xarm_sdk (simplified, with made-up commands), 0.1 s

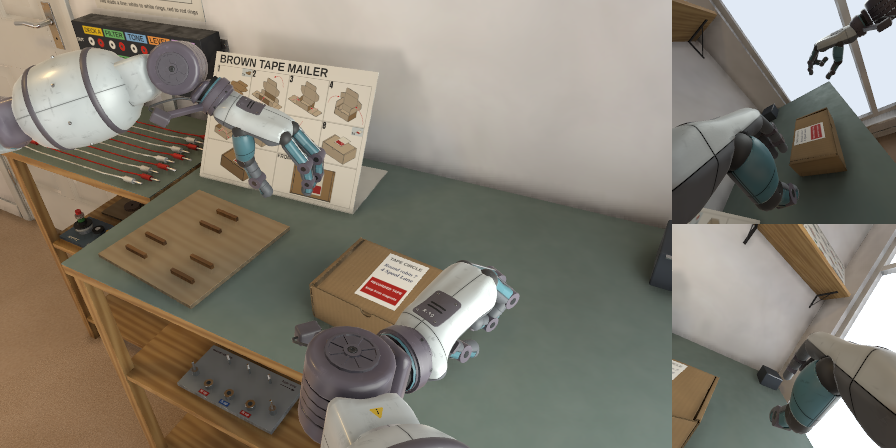R 544 -363 194, 61 -20 -77, 73 -25 64, 32, tips 21 22 153, 22 94 155, 9 54 93. L 665 34 207, 9 -19 -98, -31 93 -21, 57, tips 21 -20 153, 30 -97 154, 6 -97 154. Base. Camera 56 -500 710, 66 47 -59, 54 -84 -6
right.set_servo_cartesian([543.6, -362.7, 194.2, 140.0, -0.2, 71.3])
right.set_gripper_position(227)
right.move_thumb(21.3, 22.2, 153.2)
right.move_index(21.7, 94.4, 155.0)
right.move_middle(8.7, 54.3, 92.5)
left.set_servo_cartesian([665.5, 33.9, 207.3, -167.8, 1.1, -161.1])
left.set_gripper_position(405)
left.move_thumb(21.1, -19.8, 153.2)
left.move_index(29.6, -96.9, 154.3)
left.move_middle(5.8, -96.9, 154.4)
base.move(0.0, 0.0, 0.0)

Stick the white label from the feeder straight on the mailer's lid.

right.set_servo_cartesian([544.5, -363.6, 193.1, 140.1, -0.1, 71.2])
right.set_gripper_position(273)
right.move_thumb(21.4, 18.3, 153.2)
right.move_index(21.3, 97.5, 155.0)
right.move_middle(8.6, 54.0, 92.0)
left.set_servo_cartesian([653.1, 49.0, 214.5, -167.6, 0.7, -159.6])
left.set_gripper_position(426)
left.move_thumb(21.2, -18.0, 153.2)
left.move_index(29.6, -97.5, 154.3)
left.move_middle(5.8, -98.4, 154.4)
base.move(0.1, -0.1, 0.0)
